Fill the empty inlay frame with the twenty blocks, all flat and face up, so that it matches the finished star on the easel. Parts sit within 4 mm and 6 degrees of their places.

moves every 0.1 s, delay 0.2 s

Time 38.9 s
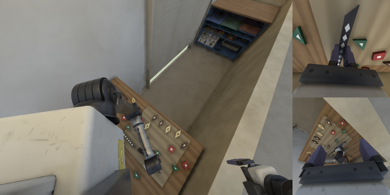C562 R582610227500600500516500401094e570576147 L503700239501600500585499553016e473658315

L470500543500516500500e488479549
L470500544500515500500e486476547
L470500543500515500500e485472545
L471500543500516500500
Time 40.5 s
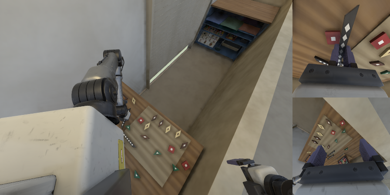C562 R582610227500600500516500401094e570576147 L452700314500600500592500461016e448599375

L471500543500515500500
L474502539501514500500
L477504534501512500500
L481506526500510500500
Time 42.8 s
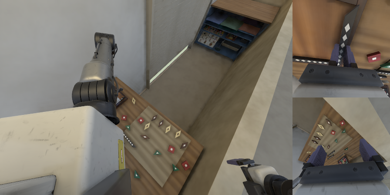C562 R582610227500600500516500401094e570576147 L433705342500600500572500431016e444586378

L498503501
L498503500
L499504500
L500504499
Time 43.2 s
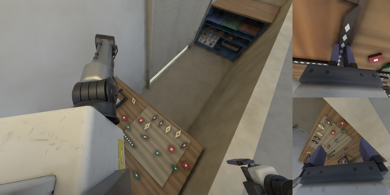C562 R582610227500600500516500401094e570576147 L432707342500600500572500431016e444587377

L501503499
L501502499
hold
hold
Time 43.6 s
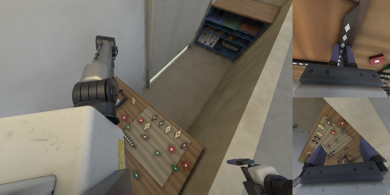C562 R582610227500600500516500401094e570576147 L433708342500600500572500431016e444589377

hold
L500500500500500499515
L500500500500500499508
L500500500500500500500
hold
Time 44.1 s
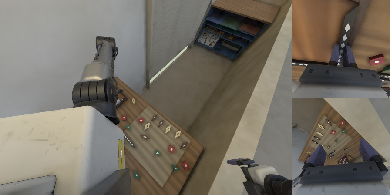C562 R582610227500600500516500401094e570576147 L433708342501600500572500431016e444589377

hold
hold
hold
hold
L500494500
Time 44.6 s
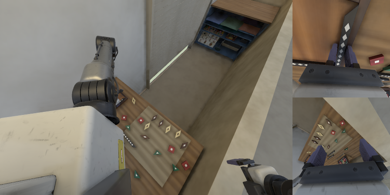C562 R582610227500600500516500401094e570576147 L433708342500600500572500431024e444589377

L500488499500500500506
L502486493500496500500
L506488485500491500500
L510490475500486500500
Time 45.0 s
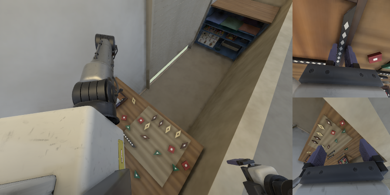C562 R582610227500600500516500401094e570576147 L433704341500600500574500433024e444586378

L513492467500481500500
L515495460500477500500
L517498455500474500500e505528494
L519500452499473500500
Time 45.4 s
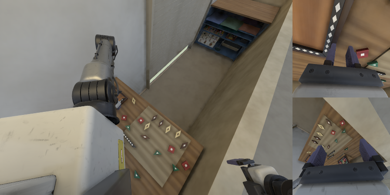C562 R582610227500600500516500401094e570576147 L439700325500600501591500460030e444589377

L520501452499473500500
L517500453500472500500
L518500452500472500500
L518500453500473500500
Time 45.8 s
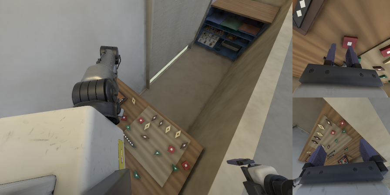C562 R582610227500600500516500401094e570576147 L447700304500600500600500501030e446605372

L519501453500473500500
L518500453500473500500
L518500453500473500500
L516502458500476500500
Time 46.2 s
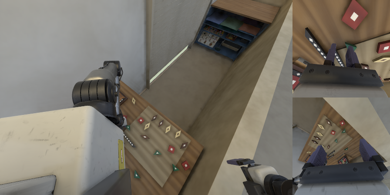C562 R582610227500600500516500401094e570576147 L455700284500600500591500540030e446624362

L514504463500479500500e500533469
L511505471500483500500
L509506478500487499500
L505505486500492500500
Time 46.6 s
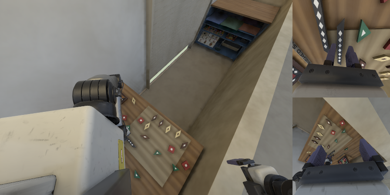C562 R582610227500600500516500401094e570576147 L460702270500600500577500564030e445638349

L503503492500495500500
L502502497
L501501499
hold
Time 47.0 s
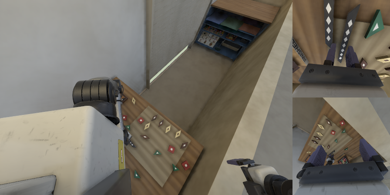C562 R582610227500600500516500401094e570576147 L462703266500600500571500570030e444642344

hold
hold
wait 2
L501506504
L502512508
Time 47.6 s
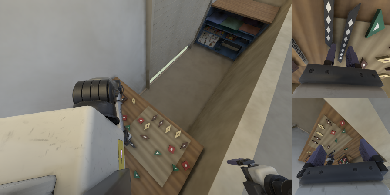C562 R582610227500600500516500401094e570576147 L462704266500600500571500570030e445642344

L502512507
L501509503
L500506500
L500504499
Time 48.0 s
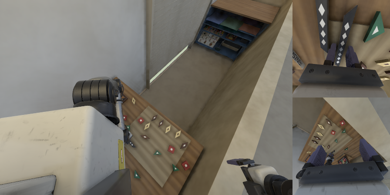C562 R582610227500600500516500401094e570576147 L463708268500600500571500570030e445641345

L500502500
hold
hold
L500500500500500500470
hold
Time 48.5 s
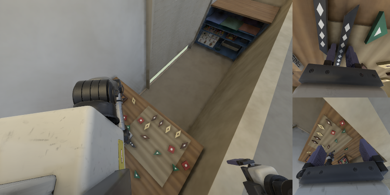C562 R582610227500600500516500401094e570576147 L463709268500600500571500570030e445641345

hold
hold
hold
hold
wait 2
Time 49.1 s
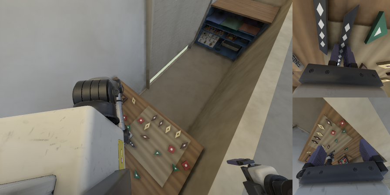C562 R582610227500600500516500401094e570576147 L463709268500600500571500570016e445641345

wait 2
L500493500
L499486501
L497484508
L495485516
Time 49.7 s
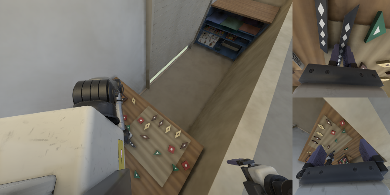C562 R582610227500600500516500401094e570576147 L463706268500600500571500570016e445640346

L492487527
L490489536
L487493544e498459535
L485498548e499455535
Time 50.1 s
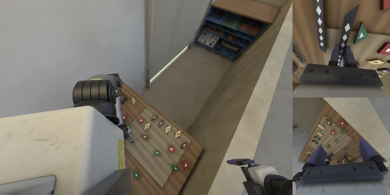C562 R582610227500600500516500401094e570576147 L459700281500600500571500570016e443631355

L485500551500499500500
L484500551
L484500552
L485500552
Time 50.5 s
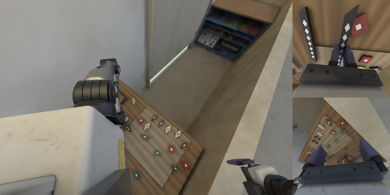C562 R582610227500600500516500401094e570576147 L453700300500600500571500571016e442611369

L485500551
L485500550500499500500
L485500551
L485499551
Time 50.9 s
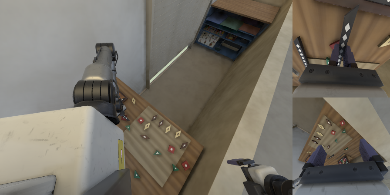C562 R582610227500600500516500401094e570576147 L446700323500600500570500571016e442592376

L484499552
L484500552500499500500
L484500551
L485500550
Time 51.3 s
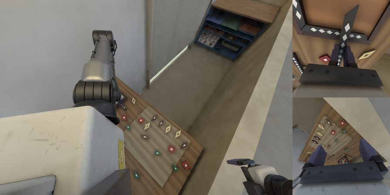C562 R582610227500600500516500401094e570576147 L439700348500600500569500572016e444579379

L486502545
L488504540
L490505531
L493506524501499500500
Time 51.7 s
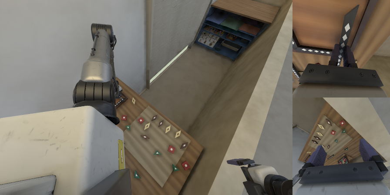C562 R582610227500600500516500401094e570576147 L434701365500600500569500572016e445575379

L495506516
L497504509
L499502504
hold
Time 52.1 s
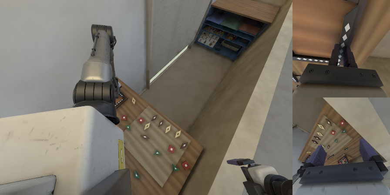C562 R582610227500600500516500401094e570576147 L431703372500600500569500573016e445576379

hold
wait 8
L500502500
L501504499499500500500
L501506499
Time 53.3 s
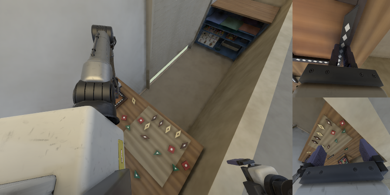C562 R582610227500600500516500401094e570576147 L431703373500600501569500573016e444577379

L500505500
L500504500
L500503499
L500503499
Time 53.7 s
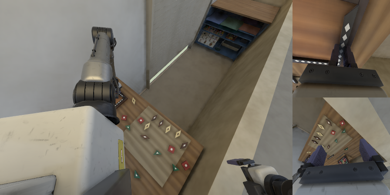C562 R582610227500600500516500401094e570576147 L432705372500600500569500573016e444579379

L500504500
L501505501
L502504501
hold
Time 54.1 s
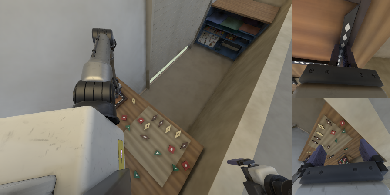C562 R582610227500600500516500401094e570576147 L432707372500600500569500573016e444581379

L500500501
hold
hold
L500500500500500500515
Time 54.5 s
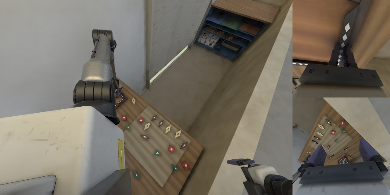C562 R582610227500600500516500401094e570576147 L432708373500600500569500573016e444581378

L500500500500500500508
hold
hold
hold
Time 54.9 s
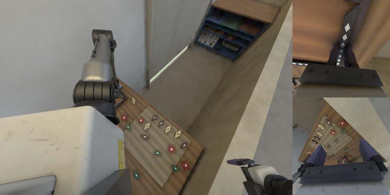C562 R582610227500600500516500401094e570576147 L432708373500600500569500573030e444581378

hold
hold
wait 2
L500494500
L500488499500501500506
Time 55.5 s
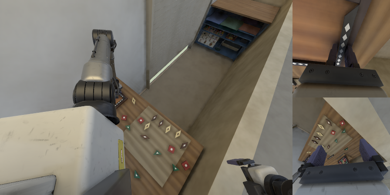C562 R582610227500600500516500401094e570576147 L432708373500600500569500573024e444581378

L501486496500505500500
L501488490500509500500
L501490483500514500500
L501492477500520500500
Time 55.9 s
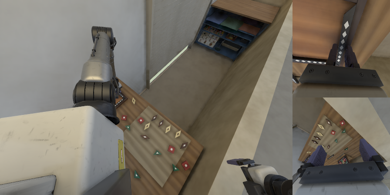C562 R582610227500600500516500401094e570576147 L432703371500600500574500568030e445576379

L502495473500525500500
L503498470500527500500
L503500467500529500500
L503501467500530500500
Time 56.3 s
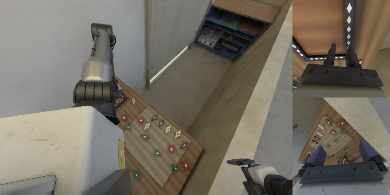C562 R582610227500600500516500401094e570576147 L433700359500600500592500539030e445575379

L503501467500529500500
L502500468500529500500
L502500468500530500500
L503500468500529500500
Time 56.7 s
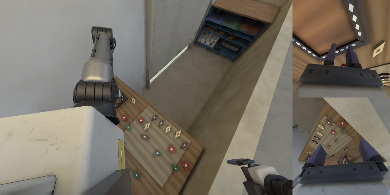C562 R582610227500600500516500401094e570576147 L434700347500600500600500501030e443580379

L503500467500529500500
L503500468500529500500
L503500468500529500500
L503500468499529500500
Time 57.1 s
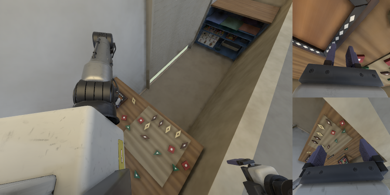C562 R582610227500600500516500401094e570576147 L435700333500600500591500459030e442587377

L502500467499529500500e500522494
L502500468500529500500
L503501468500529500500
L502501468500529500500
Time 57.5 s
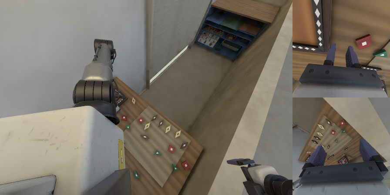C562 R582610227500600500516500401094e570576147 L436700319500600500565500424030e441596375

L503500467500529500500
L503500467500529500500
L503500468500529500500
L502500468500529500500
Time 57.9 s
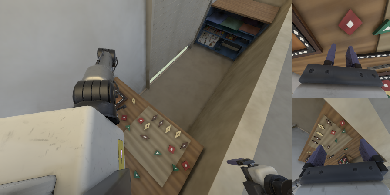C562 R582610227500600500516500401094e570576147 L438700303500600500521500402030e441608370

L502500468500529500500
L503500467500529500500
L503500468500529500500
L502500469500528500500e513530480
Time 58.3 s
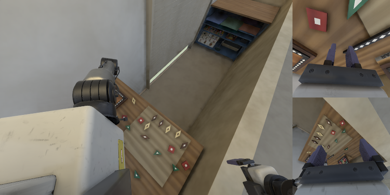C562 R582610227500600500516500401094e570576147 L439700289500600500477500403030e443620363

L503502471500526500500e514529480
L503504475500523500500
L501505480500518500500
L501505485500513500500
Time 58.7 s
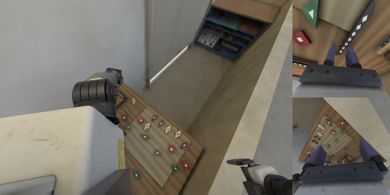C562 R582610227500600500516500401094e570576147 L440701278500600500445500416030e448633355

L501505491500508501500
L501504495500505500500
L500502497500503500500
hold
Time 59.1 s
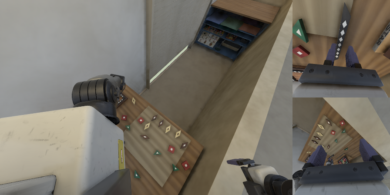C562 R582610227500600500516500401094e570576147 L440703272500600500431500428030e450637351

hold
hold
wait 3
L501504503498499498500
L501508505496499497500
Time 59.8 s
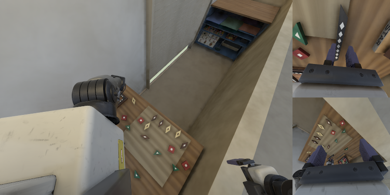C562 R582610227500600500516500401094e570576147 L440703272500600500430500429030e450637350

L501509506496499497500
L501508504497499497500
L501507502
L501507500
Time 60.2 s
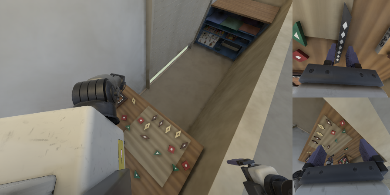C562 R582610227500600500516500401094e570576147 L441707274505600495431500428030e450635353

L501506499
L500504500
L500502500
hold
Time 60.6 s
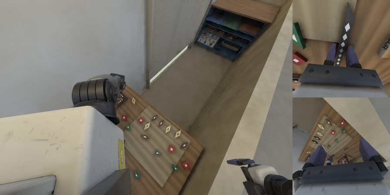C562 R582610227500600500516500401094e570576147 L441709274505600495431500428030e450636352

hold
L500500500499500500470
hold
hold
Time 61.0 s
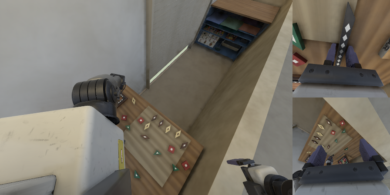C562 R582610227500600500516500401094e570576147 L441710274505600495431500428030e450636352

hold
hold
hold
hold
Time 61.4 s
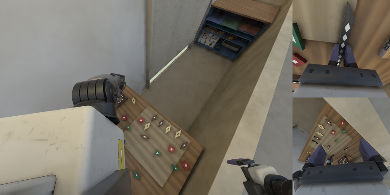C562 R582610227500600500516500401094e570576147 L441710274505600494431499428016e450635352

hold
L500493500
L499485501
L497483506501497500500
L495485512500494500500
L492486521500491501500
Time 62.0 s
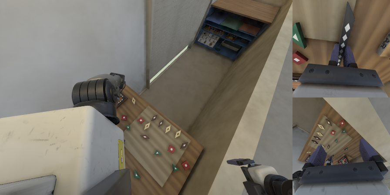C562 R582610227500600500516500401094e570576147 L440705275505600495432499426016e449633354

L489488528500488501500
L486493534500485501500
L485498538500482501500
L484500540500481501500
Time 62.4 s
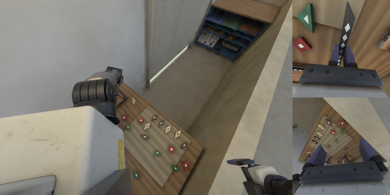C562 R582610227500600500516500401094e570576147 L436700286504600495446499416016e445622363

L484500540500482501500
L484500540500482501500
L484500540500482501500
L483500540500482502500
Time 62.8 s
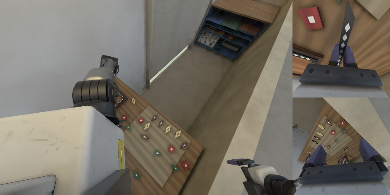C562 R582610227500600500516500401094e570576147 L430700301504600496468498405016e441607370

L484499539500482502500
L485499539500482501500
L484500540500482501500
L484500540500482501500
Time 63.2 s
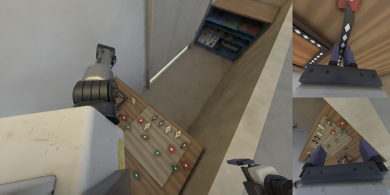C562 R582610227500600500516500401094e570576147 L422700320503600497499497400016e440595375

L484500539500482501500
L484500539501482501500
L484500540501482501500
L484500540501481501500
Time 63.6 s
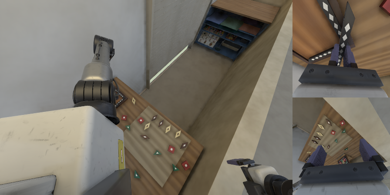C562 R582610227500600500516500401094e570576147 L416700335502600498522497403016e440586377

L483499540501481501500
L484500539500482501500
L484500539500482501500
L486502536501483501500
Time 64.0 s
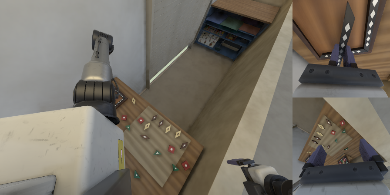C562 R582610227500600500516500401094e570576147 L408700355501600499551498414016e441582378

L487504531501485501500
L490506524501488500500
L493507518501491500500
L495506512500494500500
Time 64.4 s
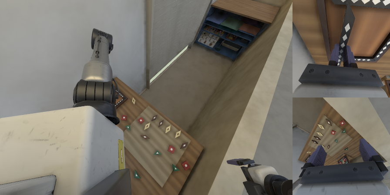C562 R582610227500600500516500401094e570576147 L403701368500600500568500427016e440583377

L497504507500497500500
hold
hold
L500500500
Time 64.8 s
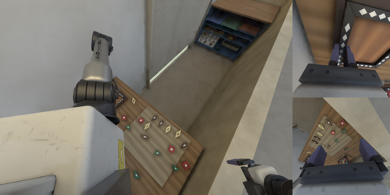C562 R582610227500600500516500401094e570576147 L401703372500600500572500431016e439585377

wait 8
L499502500
L499505500
L499506500
L500505500500499500500
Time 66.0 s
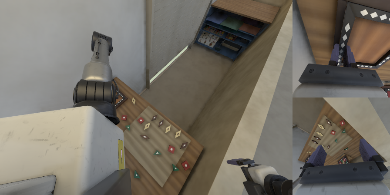C562 R582610227500600500516500401094e570576147 L401704372500600500572500431016e439586377

L501504500
L502503499
L502503499
L501504499
